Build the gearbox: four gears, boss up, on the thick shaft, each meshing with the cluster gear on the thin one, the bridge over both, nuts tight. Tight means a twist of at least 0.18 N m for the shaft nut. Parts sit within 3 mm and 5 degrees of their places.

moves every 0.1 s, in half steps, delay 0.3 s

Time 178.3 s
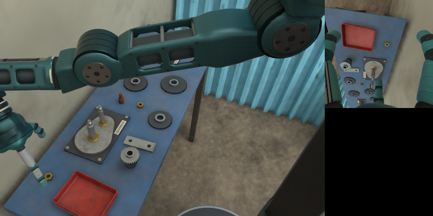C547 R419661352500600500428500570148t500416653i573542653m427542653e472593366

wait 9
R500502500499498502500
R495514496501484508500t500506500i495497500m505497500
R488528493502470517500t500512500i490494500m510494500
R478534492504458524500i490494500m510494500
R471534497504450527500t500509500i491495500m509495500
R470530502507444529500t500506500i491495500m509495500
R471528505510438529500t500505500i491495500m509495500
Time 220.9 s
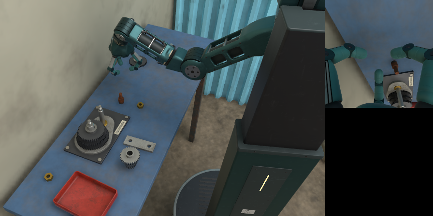C547 R468704493500600499538499407048t500468636i528516636m472516636e534663455

R530530601500514500500
R526530595502514501500
R522524574
R516516551503504500500
R508506525
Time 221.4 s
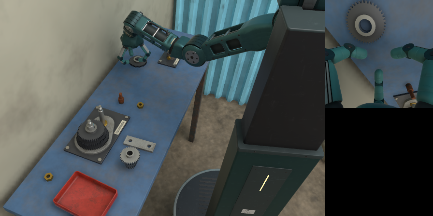C547 R475713519500600499525499403048t500468636i528516636m472516636e535656468

hold
R500500500
hold
hold
R500512497
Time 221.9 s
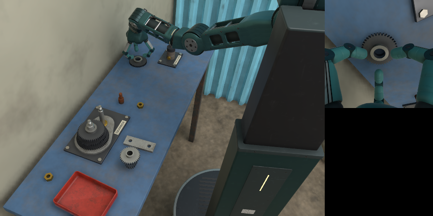C547 R478716528500600500522500402048t500468636i528516636m472516636e535653472

R499528494
R499536494
R498534499
R500522500
hold
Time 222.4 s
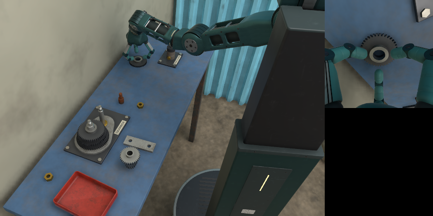C547 R478720527500600500522500402048t500468636i528516636m472516636e535653472

hold
Rt500502500i498499500m503499500
Rt500504500i496498500m504497500
hold
Rt500504500i496498500m504498500
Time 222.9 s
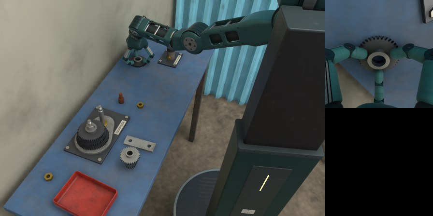C547 R478723527500600500522500402047t500468636i528516636m472516636e534652472

Rt500505500i496498500m504498500
Rt500500501i496498500m504498500
R500500500t500499500i501500500m504498500
Rt500502498i496497498m504498498
Rt500510494i488493492m511493492
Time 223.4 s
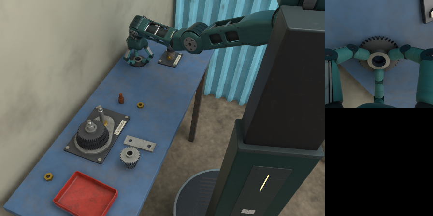C547 R478723527500600500522500402037t500472637i523513637m478513636e534652472

Rt500515492i481489487m517490488
Rt500511495i485491491m513492492
Ri486492492
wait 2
R498482493500496500500m513492492
R493462479500492500500
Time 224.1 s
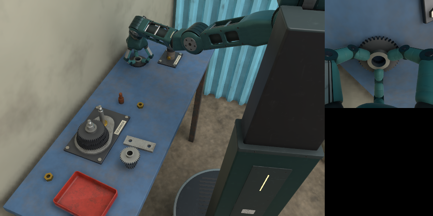C547 R478723527500600500522500402034t500473636i522513636m479512635e534652472

R485444452500486500500
R477436423500482500500t500511494i485491491m514492491
R472440403500478500500t500513493i483489489m516491489
R470448397500478500500t500514492i481488487m517490487
R469454395498478499500t500515491i481488486m518489486
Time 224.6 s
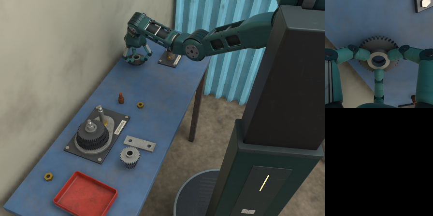C547 R475714519500600500530500405034t500473636i522513636m479512636e537659466

R469454395498478499500i481488486
R469454395498476499500i481488486m518489486
R470454397498478499500
R469452395499478502500
R469452395499478502500
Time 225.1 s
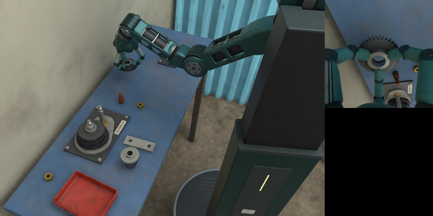C547 R468702492500600500549500413034t500474636i522513636m479512636e535664453

R470454397498478499500
R470454397498478499500
R470454397500478500500i481487486m518489486
R470454397500478500500i481487486m518489486
R470454397500478500500i481487486m518489486
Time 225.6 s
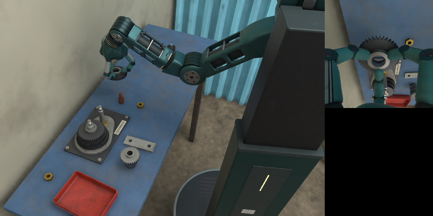C547 R460691466500600500565500424034t500474636i522513636m479512636e530662442

R470454397500478500500i481487486m518489486
R470454397500478500500i481487486m518489486
R470454397497478500500i481487486m518489486
R471460395497478500500i481487486m518489486
R472470398500480500500i481487486m518489486
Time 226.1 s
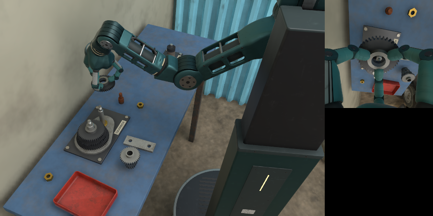C547 R452680439500600501578500438034t500474636i522513636m479512636e523655429

R474498410500484500500i481487486m518489486
R481528431499490502500i481487486m518489486
R490556458i481487486m518489486
R495568481i481487486m518489486
R499572494i481487486m518489486
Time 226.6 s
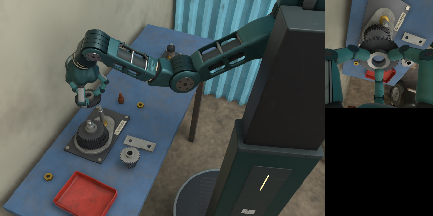C547 R445677415500600500587500451034t500474636i522513636m479512636e519647417

R500570500i481487486m518489486
R502562501i481487486m518489486
R502550501i481487486m518489486
R502526501i481487486m518489486
R502508501i481487486m518489486
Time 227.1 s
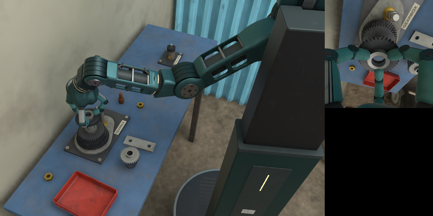C547 R444695413500600500587500451034t500474636i522513636m479512636e522652417

R500496500i481487486m518488486
Ri481487486m518488486
Ri481487486m518488486
Ri481486486m518488486
R501498498i481486486m518488486
R501506498i481486486m518488486
R503514500i482486486m518488486
R503524500i482486486m518488486
